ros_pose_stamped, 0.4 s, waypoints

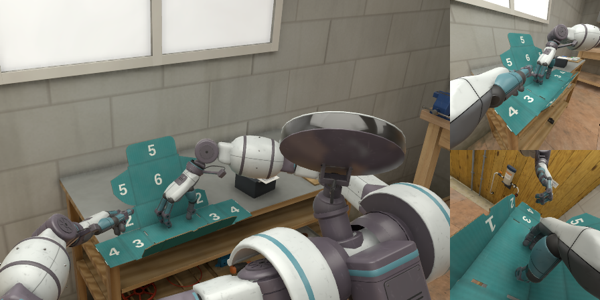R 763 43 843, 1 0 -100, -1 100 0, 60, tips 21 18 153, 30 99 154, 6 98 154. L 676 284 886, -13 -58 -81, -86 47 -20, 0, tips 83 -118 98, 33 -101 130, 7 -106 137. Base. Camera -423 693 1784, 73 -51 -45, -55 -83 5
right_pose: {position: {x: 0.7633, y: 0.0432, z: 0.8428}, orientation: {x: -0.005, y: 1.000, z: 0.000, w: 0.003}}
right_gripper: {position: 0.0601}
right_thumb: {thumb_x: 0.0214, thumb_y: 0.0179, thumb_z: 0.1532}
right_index: {index_x: 0.0300, index_y: 0.0986, index_z: 0.1539}
right_middle: {middle_x: 0.0058, middle_y: 0.0984, middle_z: 0.1542}
left_pose: {position: {x: 0.6759, y: 0.2844, z: 0.8858}, orientation: {x: 0.457, y: -0.833, z: 0.234, w: 0.206}}
left_gripper: {position: 0.0000}
left_thumb: {thumb_x: 0.0832, thumb_y: -0.1179, thumb_z: 0.0984}
left_index: {index_x: 0.0329, index_y: -0.1009, index_z: 0.1299}
left_middle: {middle_x: 0.0071, middle_y: -0.1055, middle_z: 0.1373}
base: {forward: 0.0000, left: 0.0000, turn_left: 0.000}

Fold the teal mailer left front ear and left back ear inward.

right_pose: {position: {x: 0.7630, y: 0.0431, z: 0.8298}, orientation: {x: -0.002, y: 1.000, z: 0.013, w: -0.001}}
right_gripper: {position: 0.0565}
right_thumb: {thumb_x: 0.0245, thumb_y: 0.0205, thumb_z: 0.1537}
right_index: {index_x: 0.0300, index_y: 0.0984, index_z: 0.1549}
right_middle: {middle_x: 0.0058, middle_y: 0.0986, middle_z: 0.1543}
left_pose: {position: {x: 0.7420, y: 0.2721, z: 0.8518}, orientation: {x: 0.560, y: -0.702, z: 0.292, w: 0.329}}
left_thumb: {thumb_x: 0.0832, thumb_y: -0.1176, thumb_z: 0.0980}
left_middle: {middle_x: 0.0070, middle_y: -0.1051, middle_z: 0.1374}
base: {forward: -0.0002, left: 0.0000, turn_left: 0.000}
